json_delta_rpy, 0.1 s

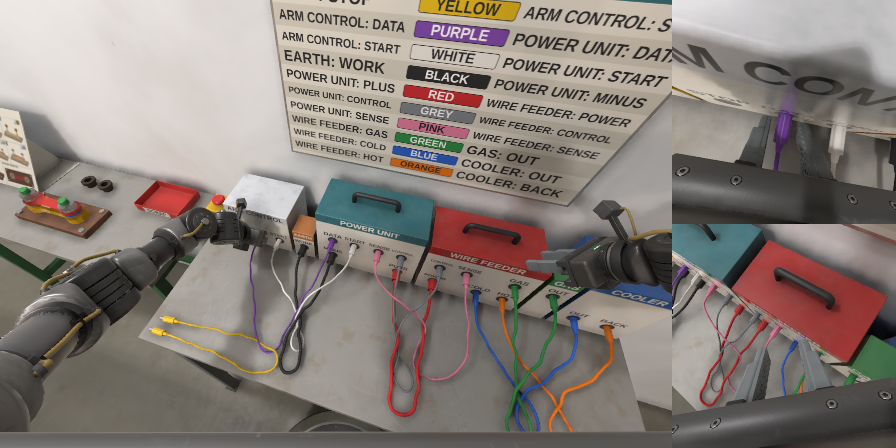R 434 -413 315, 51 28 -82, 47 -88 0, 34. L 673 247 59, 47 -15 -87, -30 -95 0, 31. Base. Head 0 51. Camera 126 -1 819, 62 0 -78, 0 -100 0

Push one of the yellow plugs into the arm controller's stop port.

{"left": {"position": {"x": -6.1, "y": 2.0, "z": 9.6}, "rotation": {"roll": 0.0, "pitch": 0.0, "yaw": 0.3}}}
